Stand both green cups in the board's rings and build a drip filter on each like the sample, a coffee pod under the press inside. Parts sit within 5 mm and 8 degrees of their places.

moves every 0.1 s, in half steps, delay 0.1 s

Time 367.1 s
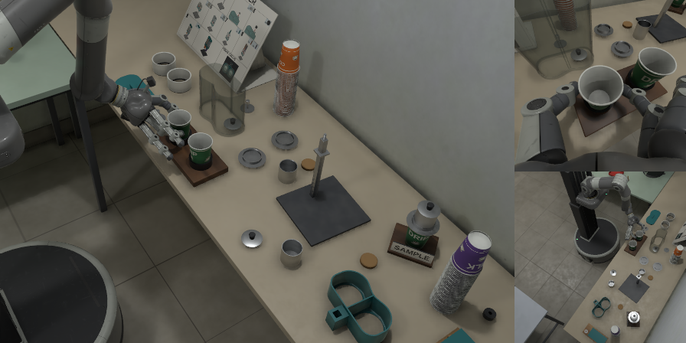C546 R456780565583556510512500401072t500452676i530625657m500547678r470625657e413646537

Rt500497500
hold
R502486499
R504458500499502503500e482456473
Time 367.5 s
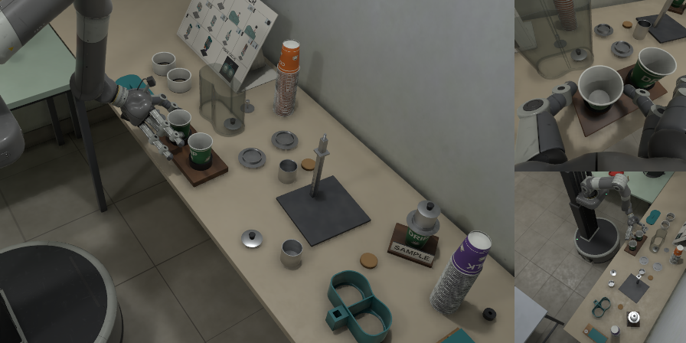C546 R456780565583556510512500401083t500446676i530625657m500552678r470625657e413646537

R521438492499506510500
R545432478499510522500
R573444470500512528500
R588464461500514532500
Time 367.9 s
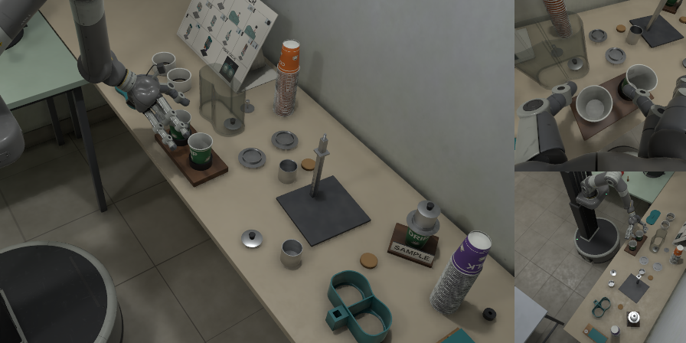C546 R463768562577564505507500400083t500446676i530625657m500552678r470625657e407633527

R593482460500514532500
R585492467501512530500
R580498470501510525500
R583506473500508521500
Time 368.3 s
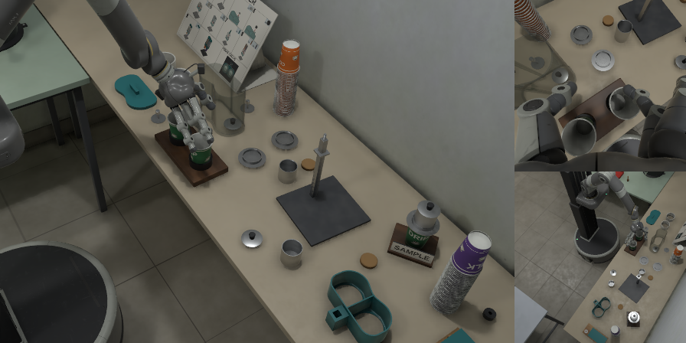C546 R482765554561579498496500400083t500446676i530625657m500552678r470625657e404626517

R589516474499508519500e554540462
R589530478498506517500e571560452
R588548481499506514500
R574566496501504509500
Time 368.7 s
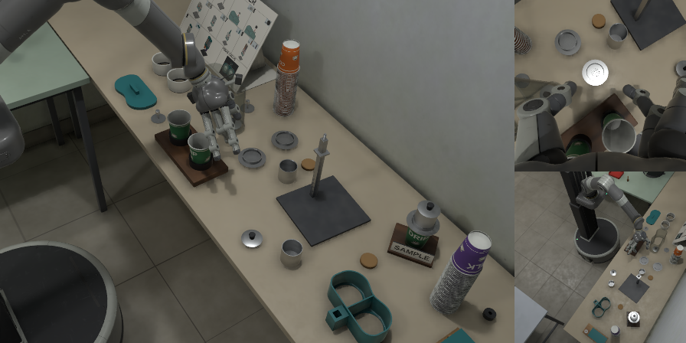C546 R502770549549587494490499401083t500446676i530625657m500552678r470625657e415634511

R554578510
R532574516
R516558516
R506534510
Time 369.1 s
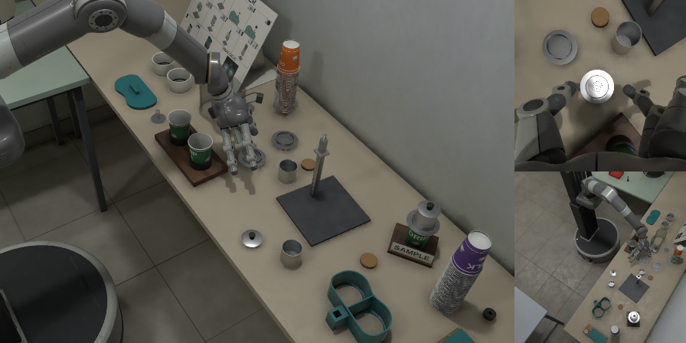C546 R512785550546589493488499401083t500446676i530625657m500552678r470625657e427652511

R500514504
R498504501500500500500
hold
hold
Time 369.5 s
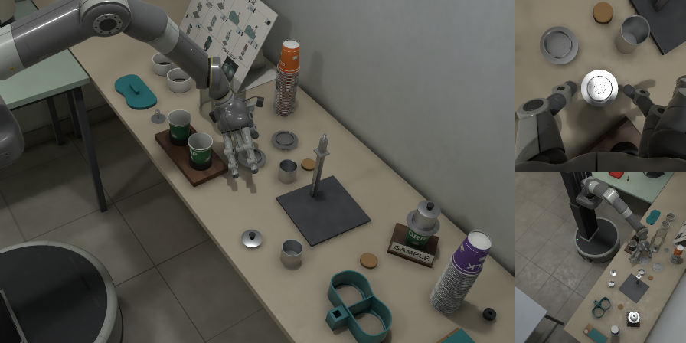C546 R513789551546588494488499401083t500446676i530625657m500552678r470625657e429655513

R498520501500498500500t500501500m500498500
R498540501t500503500i500496503m500495500r500496503
R500542500i500500501m500497500r500501500
R500530500m500497500r500500501
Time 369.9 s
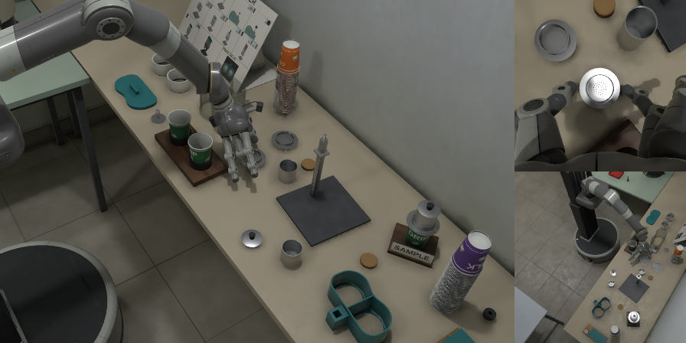C546 R513794551546588494489499401079t500447676i530623659m500549678r470623659e430658514

R499514498t500504500i500497503m500495500r500496503
Rt500501500i500501499m500498500r500501500
Rt500503500i500497502m500495500r500499501
Ri500494504r500501499
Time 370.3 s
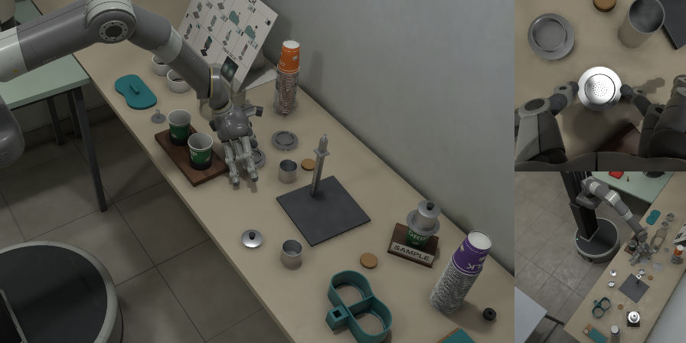C546 R513797551546588494489499401074t500449676i530622659m500547678r470620661e431661515

Rt500504500i500494505m500495500r500497502
Ri500495504m500495499r500495504
R498498501t500505499i500495504m500494499r500493505
R496482493t500505499i500493505m500494499r500492506
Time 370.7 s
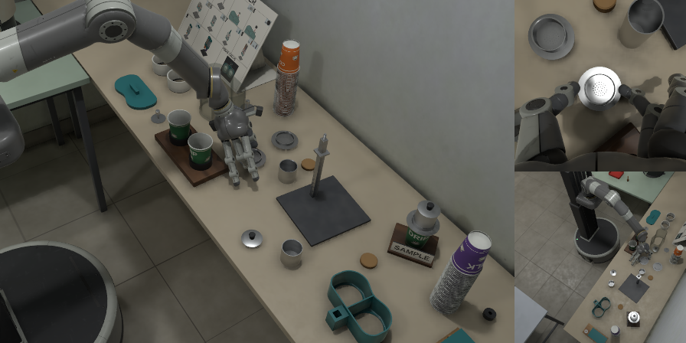C546 R513797551547588494489499401068t500452676i530616664m500543678r470618663e430661515

R491458484i500493505
R480428481500496500500t500505500i500493505m500495500r500494504
R466410485500494500500t500505500i500495503m500496500r500497502
R453406495500490500500i500516488m500497501r500514488
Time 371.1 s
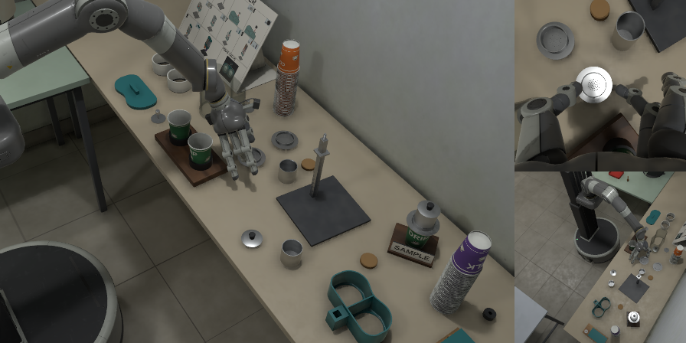C546 R509785548547588495491499400057t500457675i530608670m500537677r470609669e427653512

R441412509501488502500t500504500m500497501r500516488
R432426518501486502500t500504501m500496501
R454460517499488503500t500504500m500496500
R483490507498496501500t500504500m500495500
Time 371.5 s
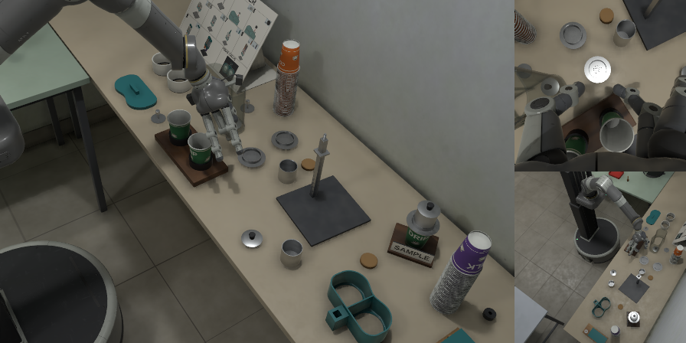C546 R498769550548588500499500400050t500461676i530623658m500533678r470624657e416634507

Rt500505500m500495500
Rt500505500m500495500
Rt500505500m500495500
Rt500505500m500495500
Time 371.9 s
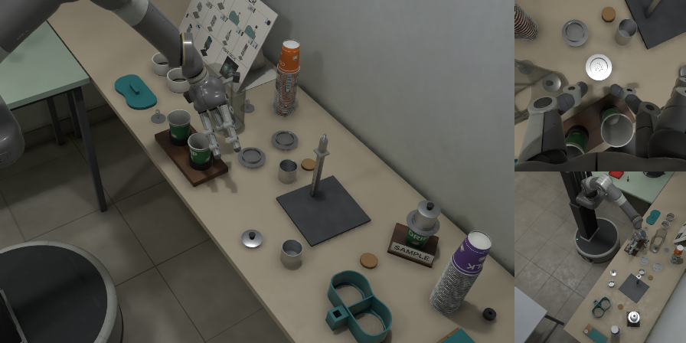C546 R496768551547588500501499400037t500466676i530624657m500527678r470624658e414633507

Rt500505500m500495500
Rt500504500m500495500
Rt500504500m500495500
Rt500504500m500495500
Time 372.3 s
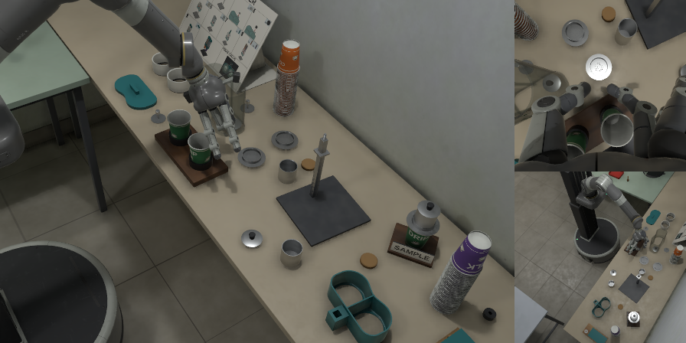C546 R496768551547588500501499400026t500472676i530624657m500521678r470624658e414633507

Rt500504500m500495500
Rt500504500m500495500
Rt500504500m500495500
Rt500504500m500495500
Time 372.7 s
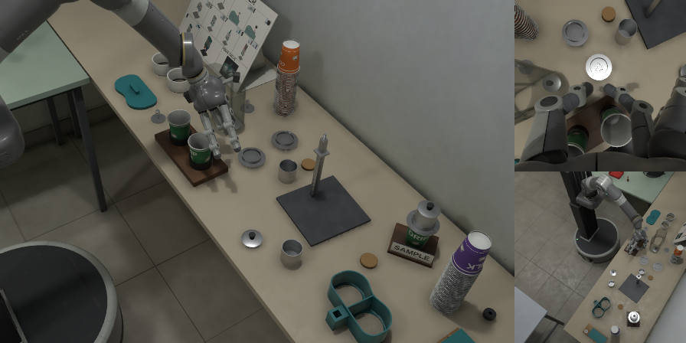C546 R496768551547588500501499400016t500476676i530624657m500515678r470624658e414633507

Rt500504500m500495500
Rt500504500m500495500
Rt500504500m500495500
Rt500504500
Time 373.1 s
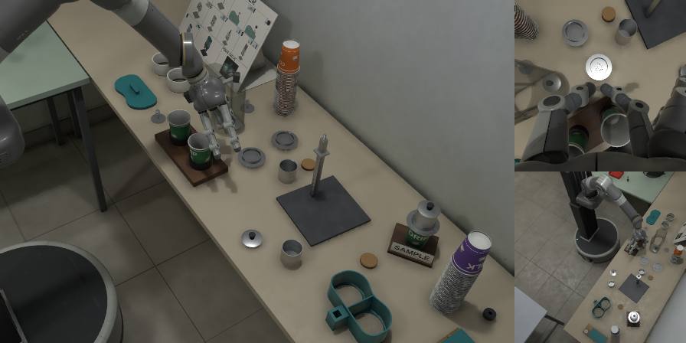C546 R496768551547588500501499400006t500480676i530624657m500509678r470624658e414633507

Rt500502500m500505500
R515506494500502500500t500493500m500516500
R535516489500506500500t500483500m500523500
R555532491500510500500t500476500m500527500
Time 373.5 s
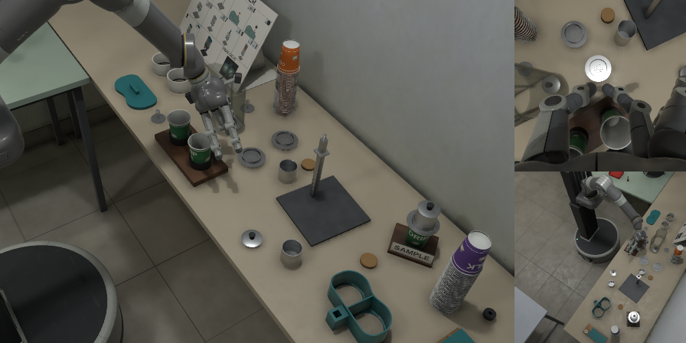C546 R498769550547588499500499400014t500480676i530624657m500517678r470624658e415634507

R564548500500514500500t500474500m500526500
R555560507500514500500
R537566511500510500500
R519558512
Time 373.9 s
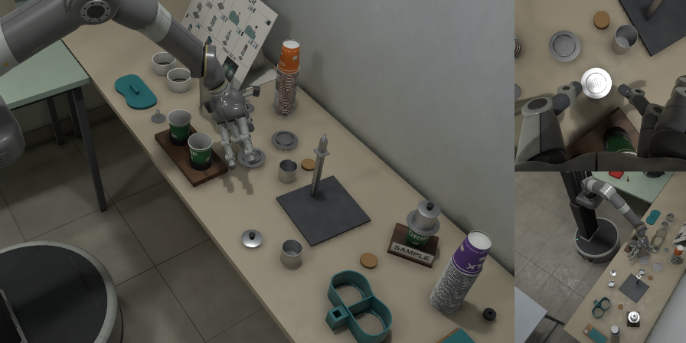C546 R510780550546589495490499400068t500454676i530624657m500545678r470624658e424646509

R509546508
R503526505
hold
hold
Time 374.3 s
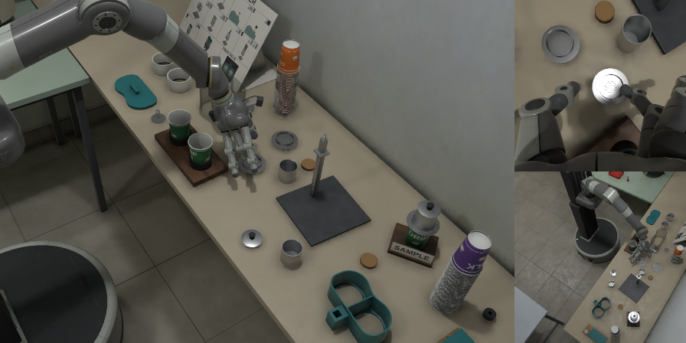C546 R512788552546589494489499401072t500451676i530624657m500546678r470624658e428655513

hold
R505498481500498507500
R509494460501494513500
R510496446502492520500
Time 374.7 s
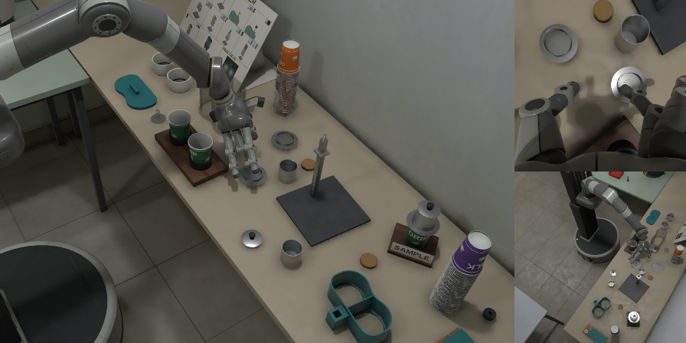C546 R513788549543590494491498400072t500451676i530624657m500546678r470624658e429655511

R506498446502490524500
R501502453503490521500
R499506462504494514500
R500504477501498506500
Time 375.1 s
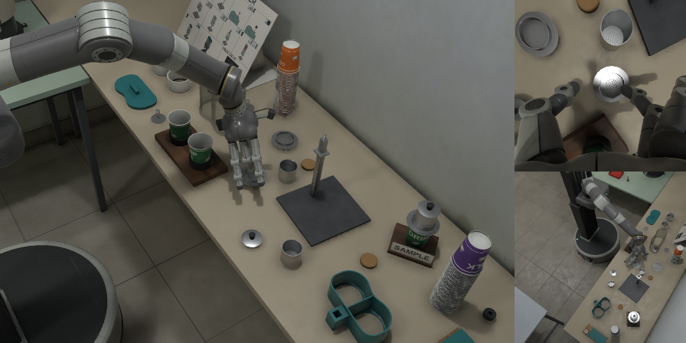C546 R513788538530595498498499400072t500451676i530624657m500546678r470624658e432659494

hold
hold
hold
R498482497501494497500
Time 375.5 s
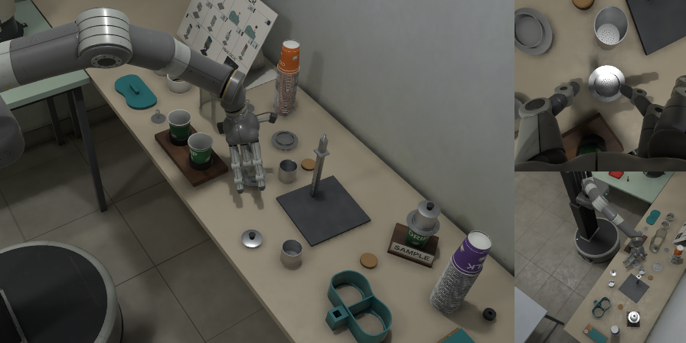C546 R514788537528596499498499400072t500451676i530624657m500546678r470624658e433660491

R497466490502488492500
R497458488504480486500
R497464488504476484500
R497474488506474483500
